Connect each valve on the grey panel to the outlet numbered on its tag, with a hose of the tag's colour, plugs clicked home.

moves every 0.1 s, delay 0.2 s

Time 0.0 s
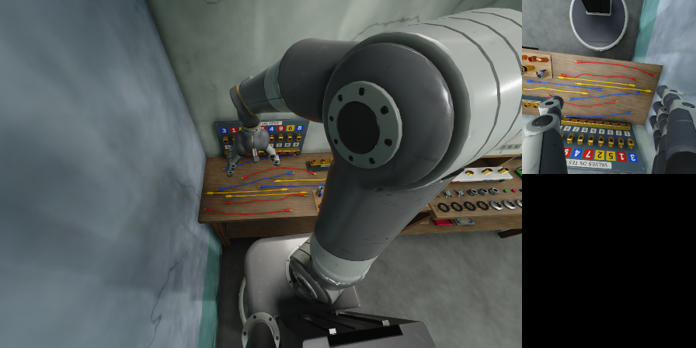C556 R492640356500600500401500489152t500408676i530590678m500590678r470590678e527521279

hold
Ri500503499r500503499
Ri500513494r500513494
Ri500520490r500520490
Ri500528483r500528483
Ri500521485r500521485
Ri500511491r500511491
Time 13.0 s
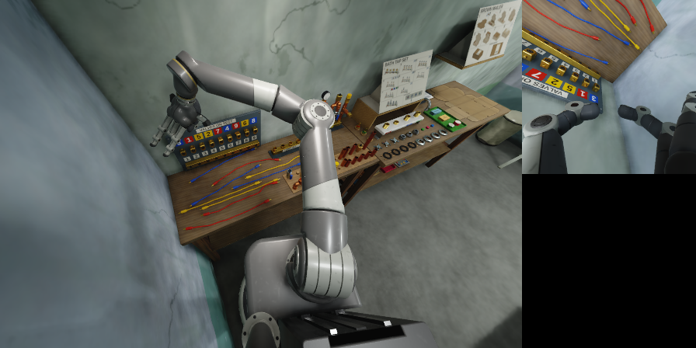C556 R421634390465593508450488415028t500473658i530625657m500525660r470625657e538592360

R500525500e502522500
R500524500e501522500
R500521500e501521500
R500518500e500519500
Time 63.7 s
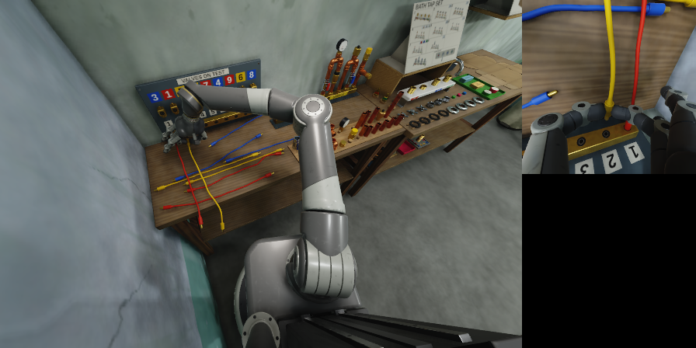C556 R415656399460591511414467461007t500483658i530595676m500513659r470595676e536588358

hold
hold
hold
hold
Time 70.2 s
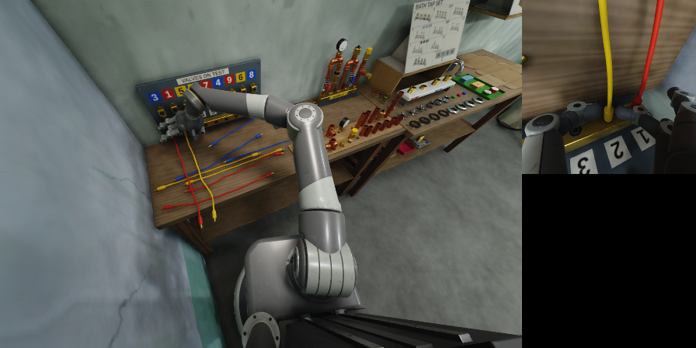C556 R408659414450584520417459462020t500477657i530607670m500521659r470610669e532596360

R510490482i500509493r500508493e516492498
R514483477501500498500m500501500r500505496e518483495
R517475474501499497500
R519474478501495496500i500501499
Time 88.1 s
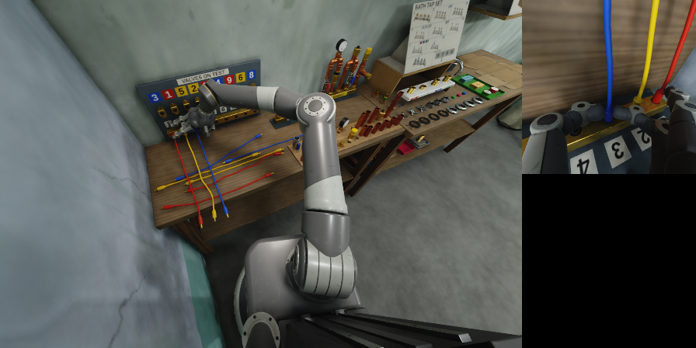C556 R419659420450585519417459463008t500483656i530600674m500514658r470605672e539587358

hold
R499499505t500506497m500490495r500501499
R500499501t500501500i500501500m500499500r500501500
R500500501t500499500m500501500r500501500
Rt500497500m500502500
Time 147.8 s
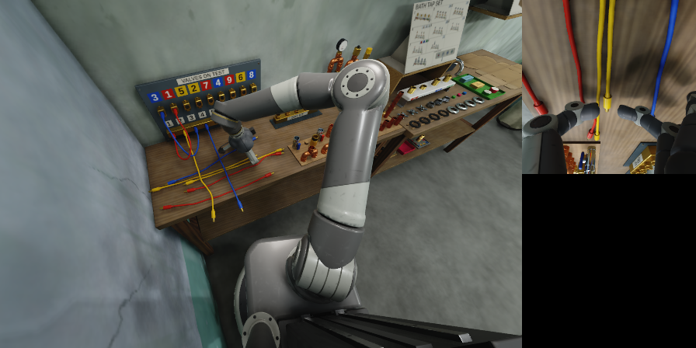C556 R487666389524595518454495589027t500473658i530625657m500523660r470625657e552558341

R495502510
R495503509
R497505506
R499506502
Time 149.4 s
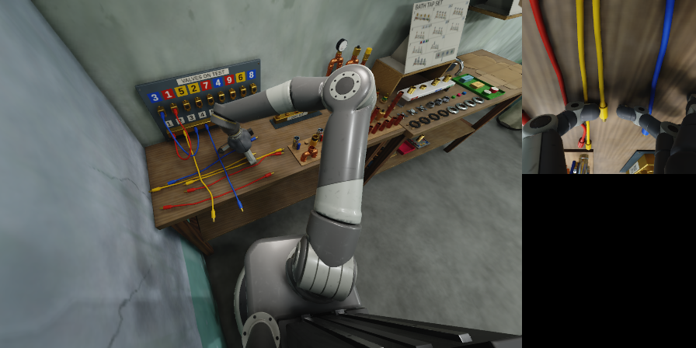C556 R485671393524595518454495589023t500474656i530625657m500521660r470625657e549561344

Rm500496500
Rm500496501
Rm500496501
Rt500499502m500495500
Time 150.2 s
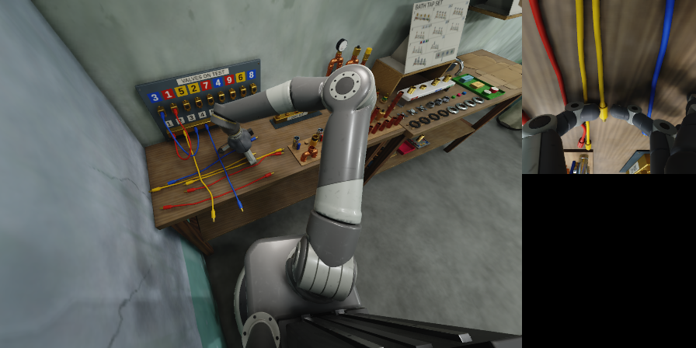C556 R485671393524595518454495589013t500474656i530625657m500511660r470625657e549561344

Rt500501501m500499499
Rt500507500i500496503m500492495r500496503
Rt500512497i500493506m500485489r500493506
Rt500515495i500492506m500480486r500492506
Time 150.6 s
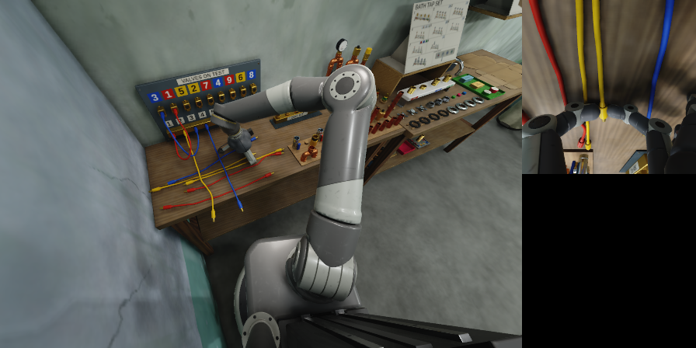C556 R485671393524595518454495588009t500474656i530625657m500506661r470625657e549561344

Ri500492506r500492506
Ri500492506m500479486r500492506
Rt500514495i500492506r500492505
Rr500492505
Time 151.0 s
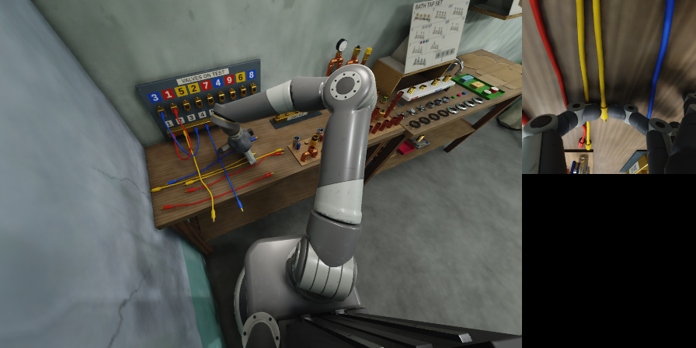C556 R485671393524595518454495589007t500477656i530620660m500507660r470616663e549561344

Rt500515494i500492506m500478485r500492505
Rr500492505
Rr500492504
Ri500492506r500492504
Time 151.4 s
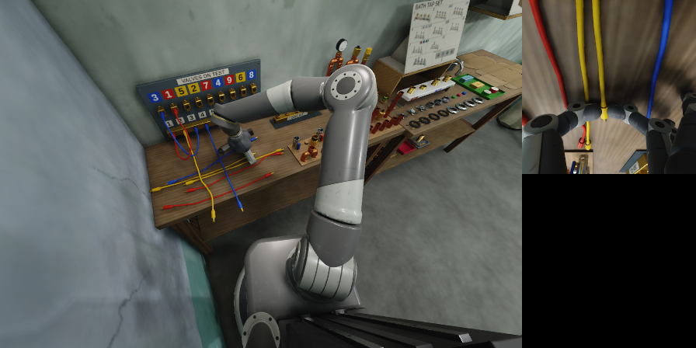C556 R485671393524595518454494588006t500477657i530618662m500506661r470607670e549561344

R500501500r500493504
R500496500
R501487500e501496497
R501480500t500515494i500492505m500477484
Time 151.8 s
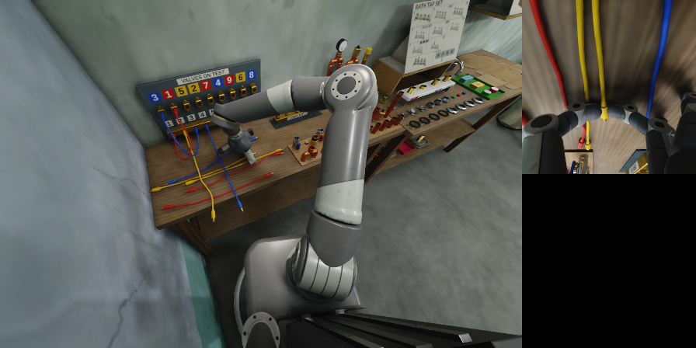C556 R485670393524595519454494588006t500477657i530617663m500507661r470597675e549561344

R501485500t500512495i500492505m500481488r500498500
Rt500508497i500492505m500486492r500498501
Ri500492505m500487492r500499500
Ri500492504
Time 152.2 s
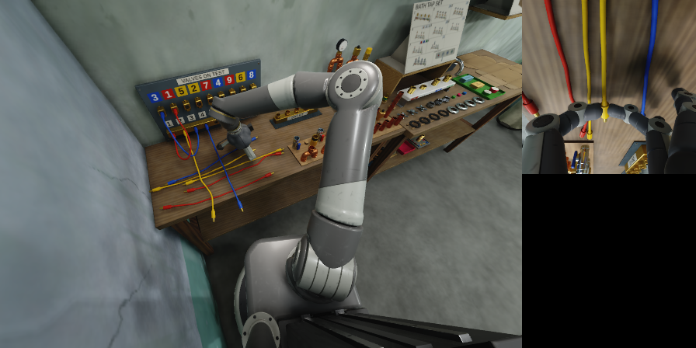C556 R485664393524595518454495589006t500478658i530608669m500507662r470594677e550558342

Ri500493504r500501500
hold
R500500501i500496502
hold
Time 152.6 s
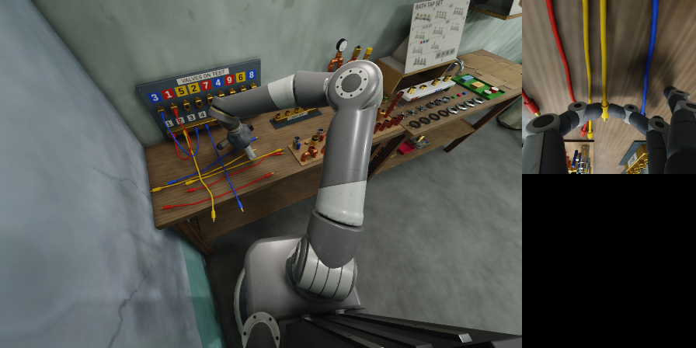C556 R485664393524595518454495589006t500478658i530598675m500507662r470593677e550558341

hold
hold
R500506500502500501500
R500511500503500502500
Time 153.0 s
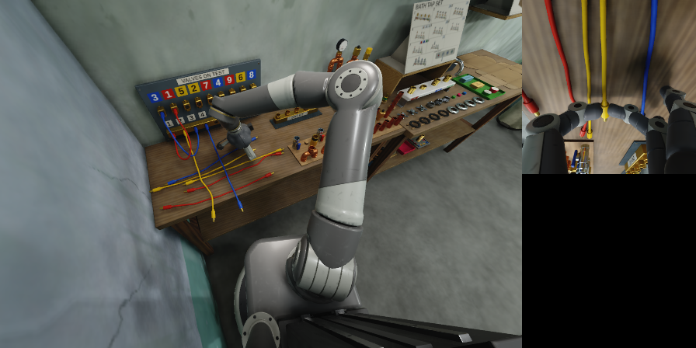C556 R485664393524595518454495589006t500478658i530594677m500507662r470594677e550558342

R500513500504500502500
R500512499504500502500
R500508499m500485490r500500499
Rt500510495m500483489
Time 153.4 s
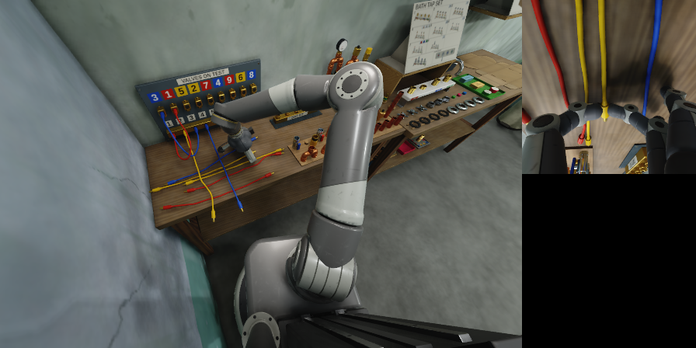C556 R485668393522595523454489588006t500478658i530595676m500507662r470594677e551559342

Rt500511495m500481488
Rt500512494m500480486
Rt500510495m500483489
Rt500503499i500499500m500494497
Rt500499500i500500501m500501500
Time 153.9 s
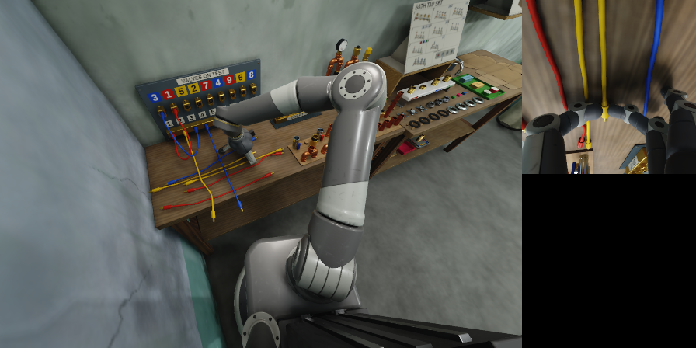C556 R485669393520595526455486588006t500478658i530595676m500507662r470594676e552559342

Rt500498500i500500501m500502500
Rt500496499i500499500m500503499
Rt500495500i500501499m500504499
Rt500494500i500512494m500513499r500513493
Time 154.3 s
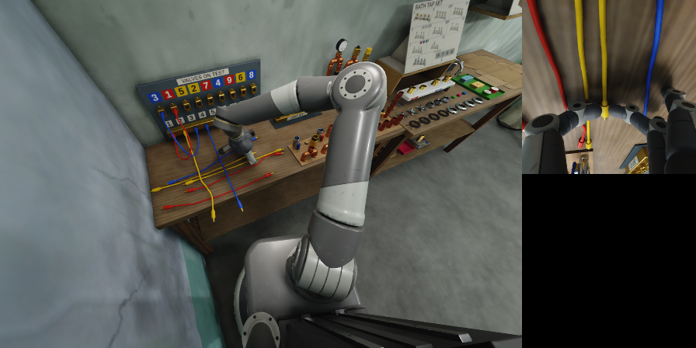C556 R485669393520595526455486588010t500476658i530596677m500509663r470594676e552559342

Rt500498500i500523486m500510498r500520489
Rt500502500
R500501500499500499500t500506500i500516488r500517489
R500501500499500499500t500507500i500510492r500511492
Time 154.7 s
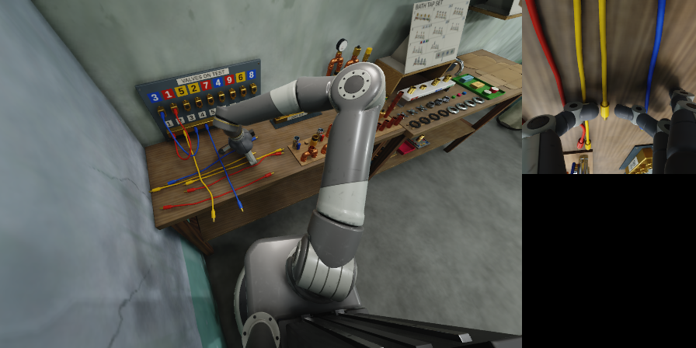C556 R485670393521595525454487588024t500472658i530611668m500519661r470609668e552559342

R502505502497500498500t500506500r500508493
R503508503494500497500t500505500r500503497
Rr500505496
R502505503499500499500t500502501i500501499r500505496
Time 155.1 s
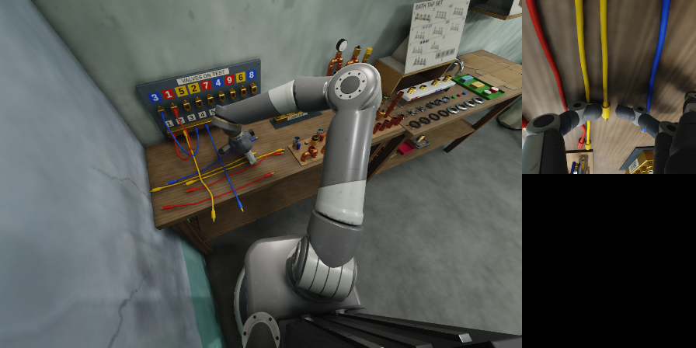C556 R485670393523595521454492588019t500478657i530624658m500521660r470620661e551560343

Rr500504496
hold
Rt500500502r500502498
Rm500496500r500503497
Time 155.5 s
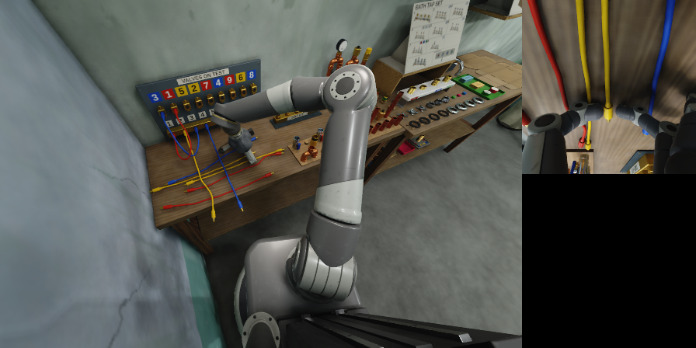C556 R486671393525595518454495589018t500480657i530624657m500521660r470623659e549561344

Rt500499501m500495500
Rm500495500
Rm500495500
Rt500499501m500495500
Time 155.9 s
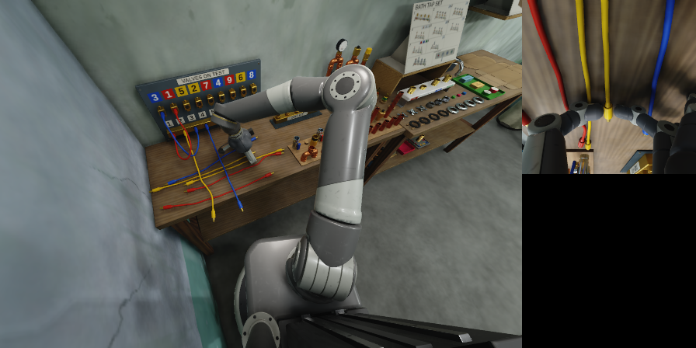C556 R485671393525595517454495589014t500479657i530625657m500517660r470621660e549561344

Rm500495500
Rt500502500m500497498
Rt500507498i500495504m500489494r500501499
Rt500512495i500493506m500483489r500497502
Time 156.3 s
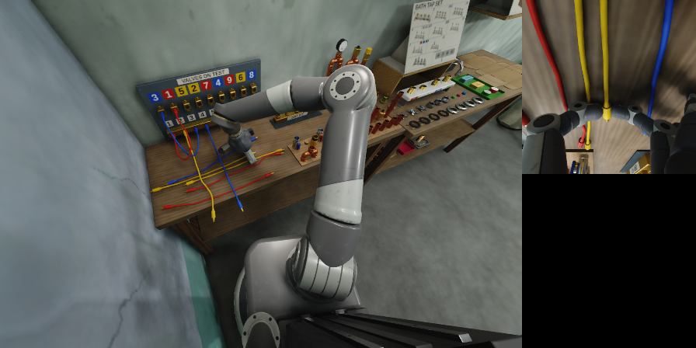C556 R485671393525595518454495589010t500479657i530625657m500513660r470621660e549562344

Rt500513494i500493506m500481488r500493505
Rt500513494i500492506r500493505
Rr500496503
Ri500492506m500481488r500499500
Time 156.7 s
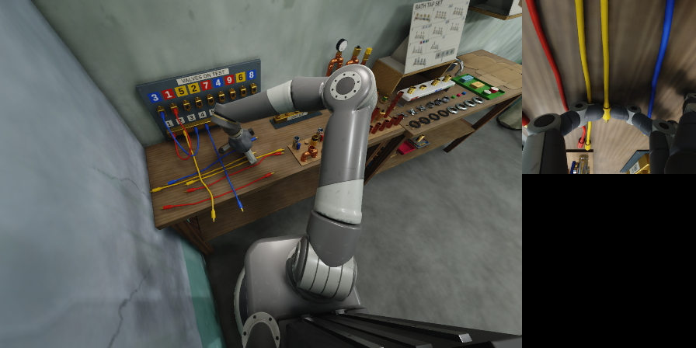C556 R485671393524595518454495589007t500480656i530622659m500511659r470612668e549561344

Rr500501499
hold
R501500501
R501495501
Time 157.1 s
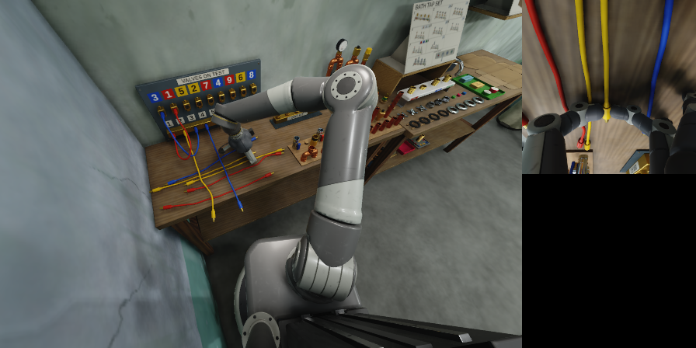C556 R485671394524595519454494589007t500481656i530620660m500511659r470604673e550561344

R502487500t500513494i500492506r500504497e503495496
R502479500t500512495i500492505m500482489
R501484500t500508497i500492505m500487493r500504498
Rt500506498i500492505m500490495
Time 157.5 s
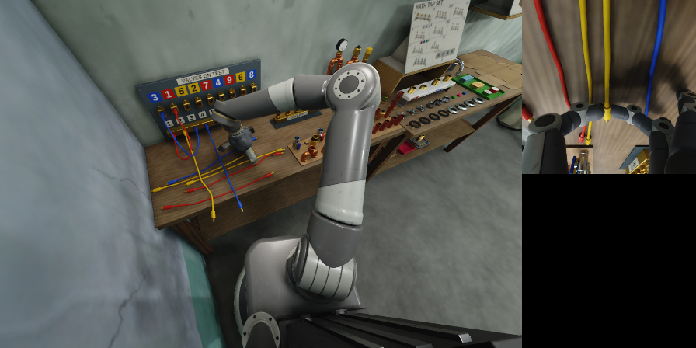C556 R486667393524595518454494589007t500481657i530613666m500511660r470603674e550560343

Ri500492505
Ri500492505
Ri500491504
Re504506504
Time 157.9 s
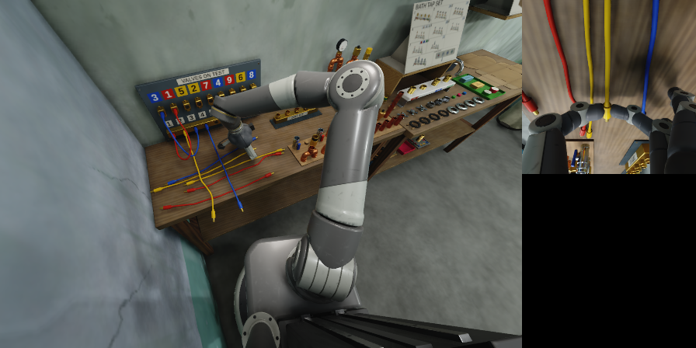C556 R486664394524595518454495589007t500481657i530603672m500511660r470606671e550558341

Ri500495502e508512507
Re509513507
R504496502
R513486507501499499500
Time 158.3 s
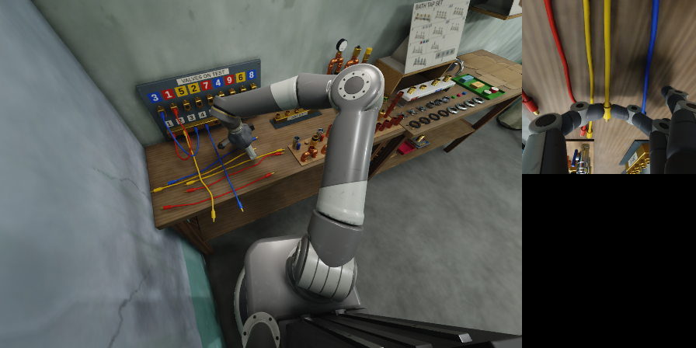C556 R486664394524595518454495589007t500481657i530595676m500511661r470607671e552561343

R525479512503498497500
R537482517505498496500
R545488521505499496500e520488483
R548491522505499496500e521492485
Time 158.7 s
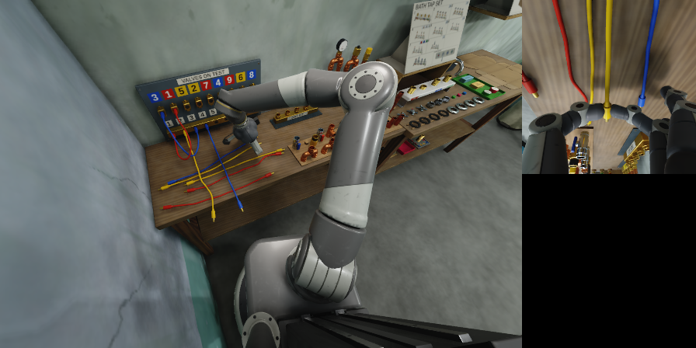C556 R494658398527594522452493588007t500481657i530595676m500511661r470607671e556558340

R545489521506498495500e518490484
R537483517506497495500e513488483
R525474512505497495500t500507497m500489494e506485482
R509462505504497495500m500488493e496480481
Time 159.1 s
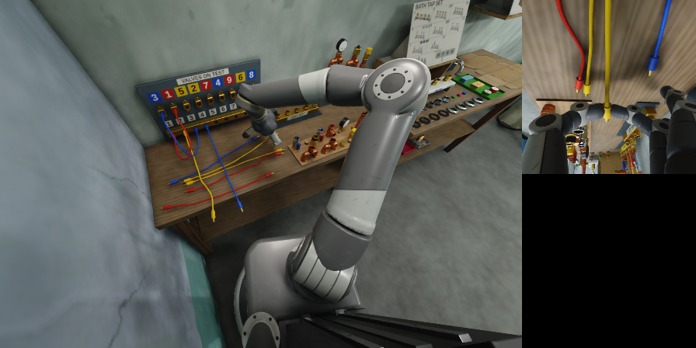C556 R514653407532590530449489586007t500481657i530595676m500511661r470607671e565553332

R496453500503497496500t500508496m500487492e489477479
R490449497503497496500t500509496m500486492e486477478
R490448497503497495500m500485491e485478478
R489447497502497495500t500510495m500483490e484480479
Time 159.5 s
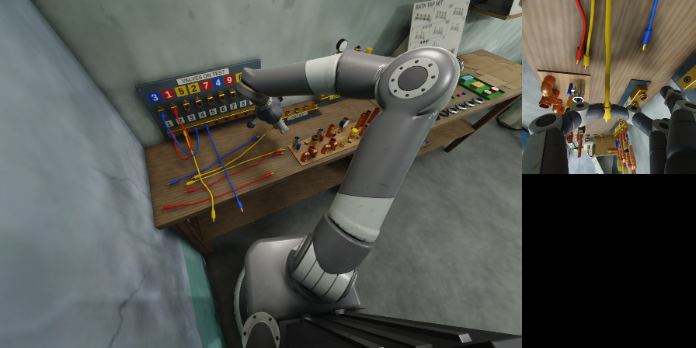C556 R517635409535586537444487582007t500481657i530595676m500511660r470607671e565545324

R489447497502497496500t500511494m500481488e484481478
R489448496503497496500t500513493m500479486e485482478
R490448496504496496500e485484479
R490448497503496496500e484486480
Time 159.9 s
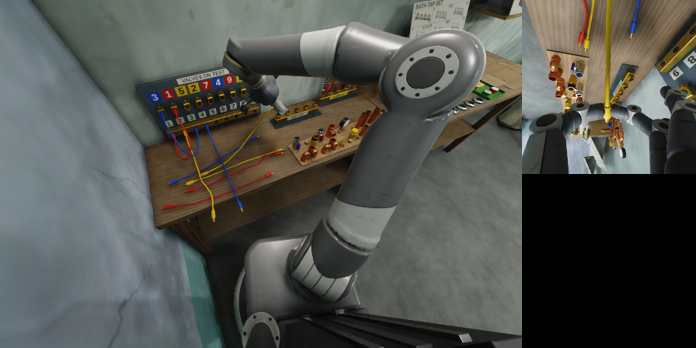C556 R513611408538582543439488578006t500482657i530595676m500511660r470607671e558536314

R490448497503497496500e483488481
R489448497503497496500e483489483
R489448495503497496500e484490483
R490450493503496496500e485491482
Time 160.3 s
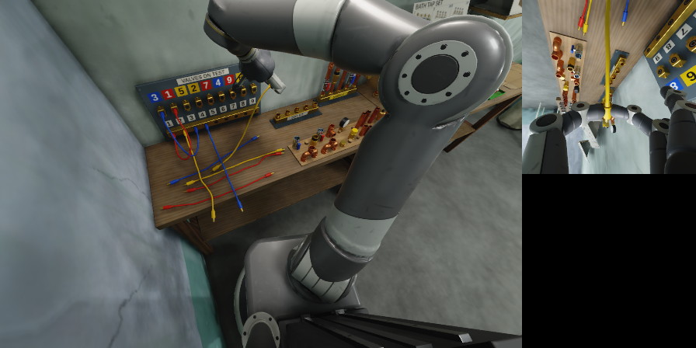C556 R508588406540577549434488574006t500482657i530595676m500511660r470607671e552530304

R492454488503496497500e491492481
R495461477502497498500e498492476
R496468469501497499500e507494478
R496476466500497499500e516499487
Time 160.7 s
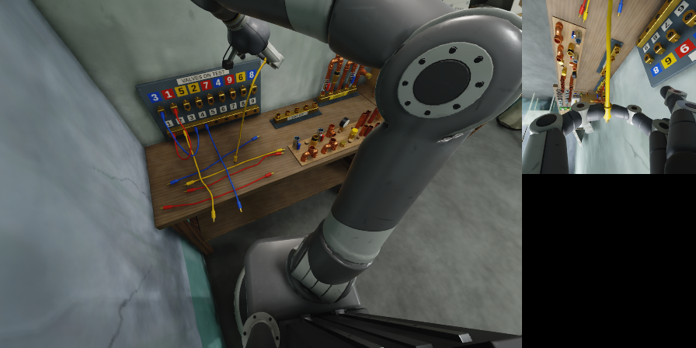C556 R504566402540573555429488569006t500482657i530595676m500511660r470607671e546526296

R498483467500497499500e520501491
R499489464500497500500e524503495
R497495455499497500500e527505496
R497500450499497500500
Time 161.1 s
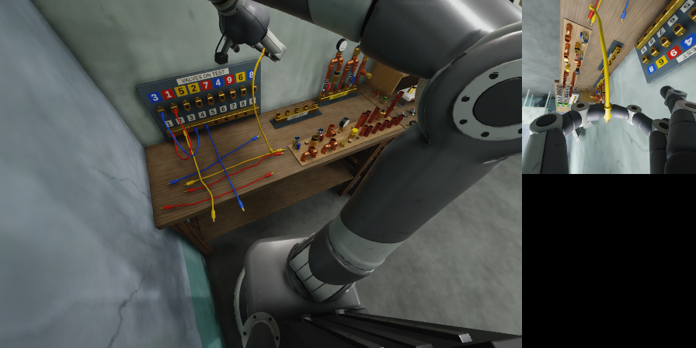C556 R502556387538572558425487565006t500482657i530595676m500511660r470607671e552524289

R496503448499497500500
R496507449499497499500
R496514456499497499500
R497524468499497500500
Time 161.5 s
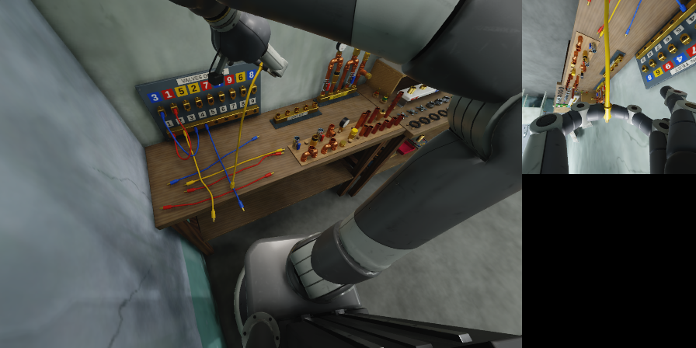C556 R500556365534572560421487560006t500482657i530595676m500511660r470607671e564527286

R498538484499497500500
R499548496499497500500
R499553502498498500500
R499554502498497501500
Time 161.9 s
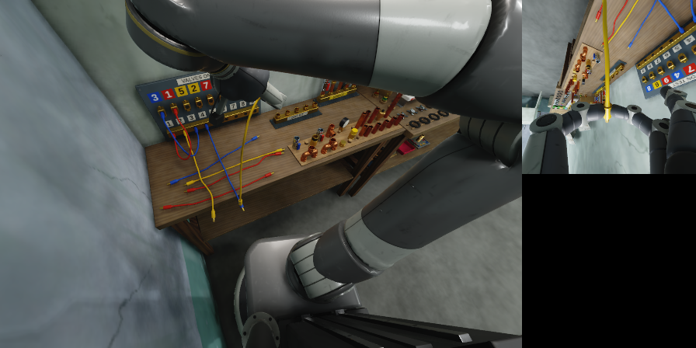C556 R499569354531572562418488556006t500482657i530595676m500511660r470607671e572530287

R498554502499497501500e510514527
R499553503499497501500
R498553503499496501500
R498553502499496501500
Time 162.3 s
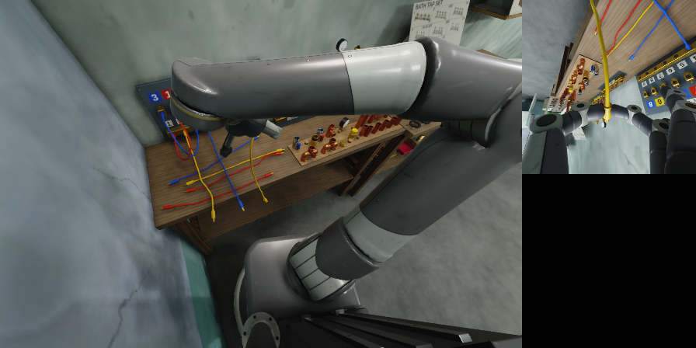C556 R498593355529573562416488553006t500482657i530595676m500511660r470607671e575535297

R499553502499496501500
R498553503499496501500
R498552504499496501500
R495550507498494502500
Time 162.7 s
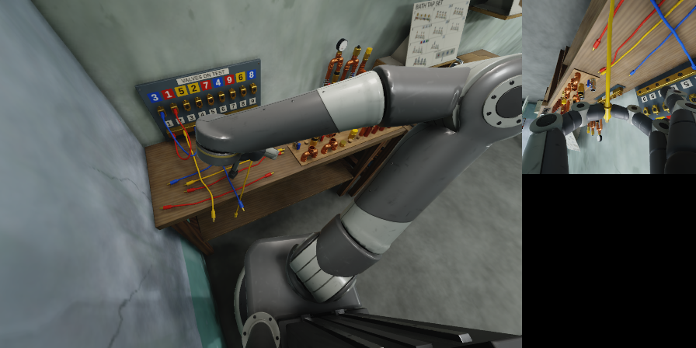C556 R497617356525573563413488548006t500482657i530595676m500511660r470607671e575539307

R490546515496489505500
R485542522494485507500
R481536528493482508500
R476528534492480508500
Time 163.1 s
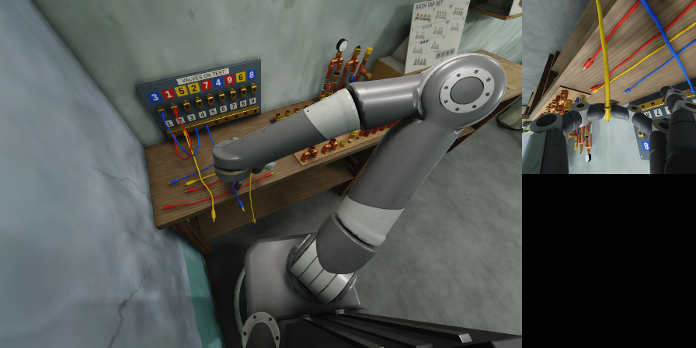C556 R494639361515576563409486538006t500482657i530595676m500511660r470607671e573544317

R473518539493479507500
R471510542493479505500
R470504544493479504500e510536522
R469501546494479504500e504537524
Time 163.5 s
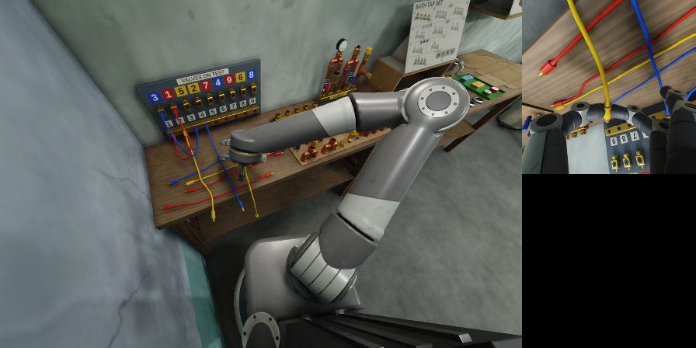C556 R482650376490583554403480512006t500482657i530595676m500511660r470607671e582560328

R469501547494480504500e496534525
R469500545493480503500e488532526
R469501541490480503500e479522524
R470501538489481503500e470518524
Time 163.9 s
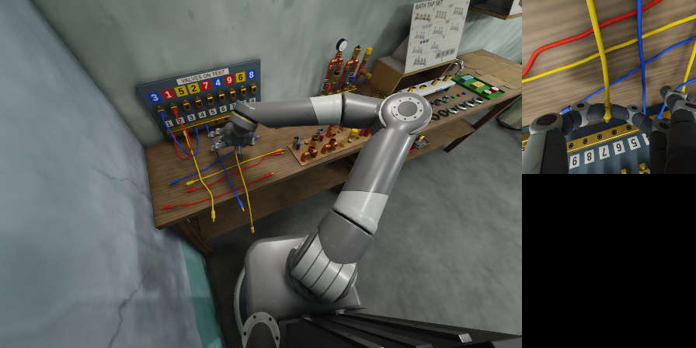C556 R468652395472588538404476484006t500482657i530595676m500511660r470607671e582574339

R472502535490484503500
R477507530492489502500
R486508522496494501500
R493506513
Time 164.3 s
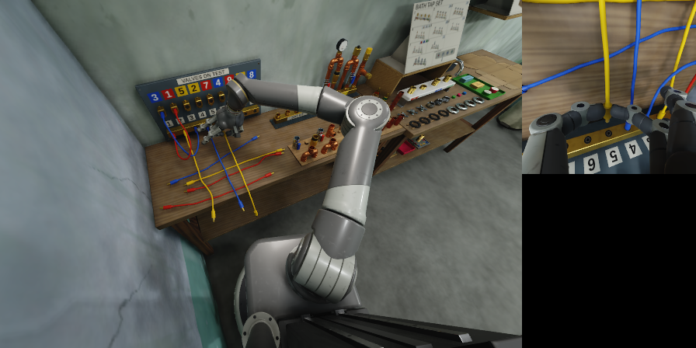C556 R455654410461591514412468464006t500482657i530595676m500511660r470607671e569584350

R498502506t500509495i500499501m500484490r500499500
Rt500505497i500498501m500490494r500499501
Rr500498501
Ri500499500r500497502
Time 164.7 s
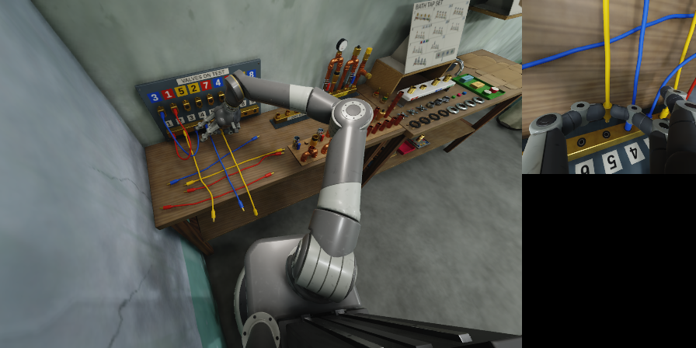C556 R452656415460591511414467461006t500482657i530594676m500512661r470606671e562588354

R500500500i500501500r500499501
hold
hold
Rr500503498
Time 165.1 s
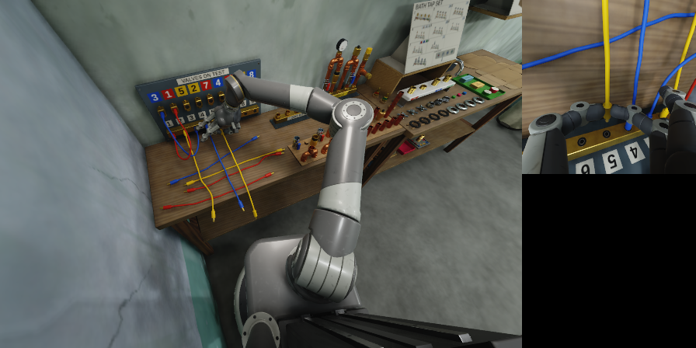C556 R452656415460591511414467462007t500481657i530594677m500512661r470605672e562588354

hold
hold
hold
hold
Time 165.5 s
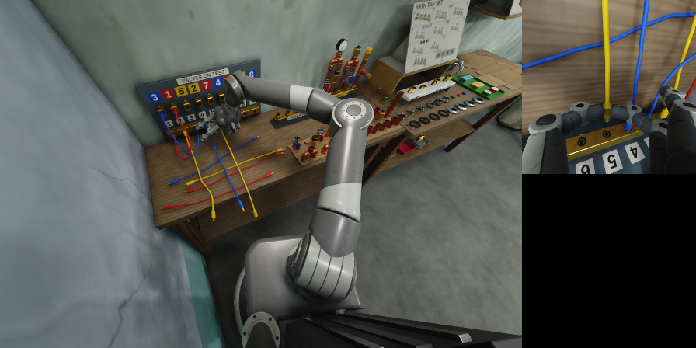C556 R452656415460591511414467461007t500481657i530594677m500512661r470607671e562588354

Rr500499500
hold
Rr500498501
Rr500495503
